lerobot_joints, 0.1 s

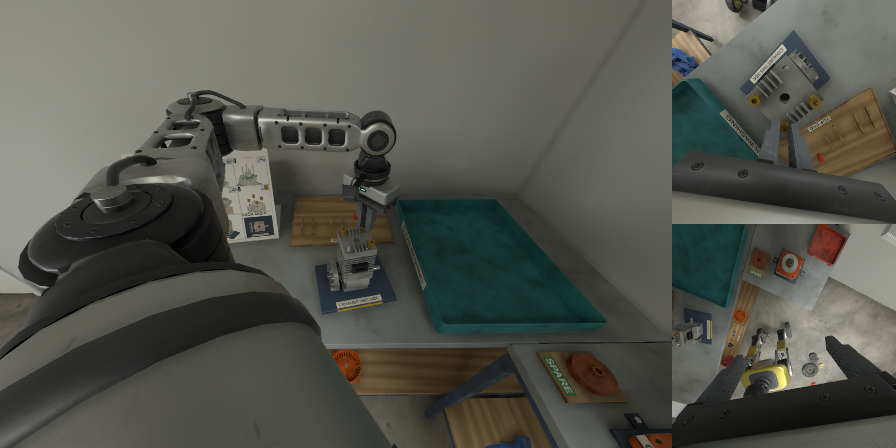R joints 159 39 -121 92 -40 107 -134, 346 -209 541, 0 0 -100, 0 -100 0, 110. L joints 87 75 -89 114 88 -88 -133, 381 337 204, 0 0 -100, -14 99 0, 13. Torso joints 475. Base. Head 53 42. Camera 90 66 555, 45 59 -67, 80 -60 0
{"right_j1.pos": 158.8, "right_j2.pos": 38.6, "right_j3.pos": -121.3, "right_j4.pos": 91.8, "right_j5.pos": -39.6, "right_j6.pos": 106.6, "right_j7.pos": -134.2, "right_grip.pos": 100, "left_j1.pos": 86.5, "left_j2.pos": 75.0, "left_j3.pos": -89.3, "left_j4.pos": 114.4, "left_j5.pos": 88.1, "left_j6.pos": -88.0, "left_j7.pos": -132.6, "left_grip.pos": 12, "t1.pos": 475.3, "forward.pos": 0.0, "left.pos": 0.0, "turn_left.pos": 0.0, "pan.pos": 52.9, "tilt.pos": 42.1}

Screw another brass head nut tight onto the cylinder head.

{"right_j1.pos": 158.8, "right_j2.pos": 38.5, "right_j3.pos": -121.3, "right_j4.pos": 91.8, "right_j5.pos": -39.6, "right_j6.pos": 106.6, "right_j7.pos": -134.2, "right_grip.pos": 100, "left_j1.pos": 86.5, "left_j2.pos": 74.9, "left_j3.pos": -89.2, "left_j4.pos": 114.3, "left_j5.pos": 88.1, "left_j6.pos": -88.1, "left_j7.pos": -132.7, "left_grip.pos": 25, "t1.pos": 475.3, "forward.pos": -0.1, "left.pos": 0.0, "turn_left.pos": 0.0, "pan.pos": 52.9, "tilt.pos": 42.1}
